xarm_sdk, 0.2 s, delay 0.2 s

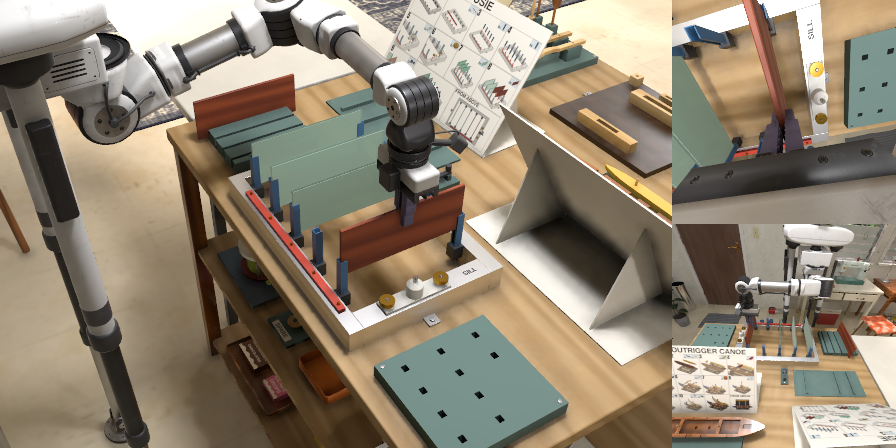R 610 -395 165, 0 0 -100, -1 -100 0, 5. Base. Camera 12 -1184 992, 38 65 -65, 86 -51 0
arm.set_servo_cartesian([609.7, -394.8, 164.5, 179.9, 0.1, -0.7])
arm.set_gripper_position(41)
base.move(0.0, 0.0, 0.0)

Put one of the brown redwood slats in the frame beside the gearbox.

arm.set_servo_cartesian([609.7, -394.8, 132.7, 179.8, 0.0, -0.7])
arm.set_gripper_position(0)
base.move(0.1, -0.1, 0.0)
